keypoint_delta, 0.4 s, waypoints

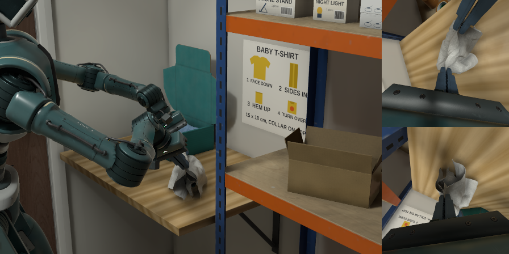R -27 645 1595, 50 75 44, -87 43 24, 2. L -28 643 1697, 50 86 -8, -86 50 -7, 2. Base. Camera 754, 0 31 95, 100 1 0

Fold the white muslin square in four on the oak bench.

R484508501497502501505498499 L485508500507497499499501498 B500500500
